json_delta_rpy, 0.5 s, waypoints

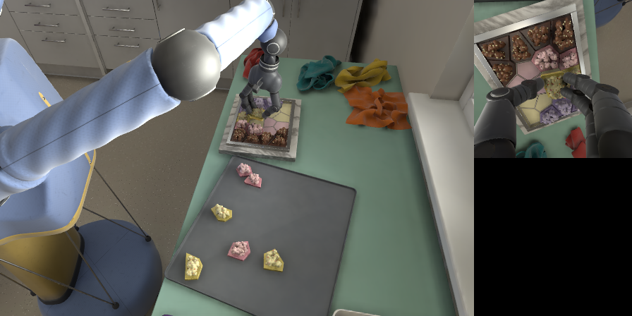R 764 157 90, -14 7 -99, -79 59 16, 32, tips 0 -28 176, 15 28 178, -15 26 178. Base. Camera 634 -766 835, 3 69 -73, 100 -8 -3

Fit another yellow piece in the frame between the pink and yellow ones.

{"arm": {"position": {"x": -0.3, "y": 0.6, "z": -10.9}, "rotation": {"roll": 0.2, "pitch": 0.0, "yaw": 0.1}, "grip": 0.11, "thumb": {"thumb_x": 0.0, "thumb_y": 8.6, "thumb_z": -2.6}, "index": {"index_x": 0.0, "index_y": -7.8, "index_z": -1.8}, "middle": {"middle_x": 0.0, "middle_y": -6.5, "middle_z": -1.7}}, "base": {"forward": 0.0, "left": 0.1, "turn_left": 0.0}}
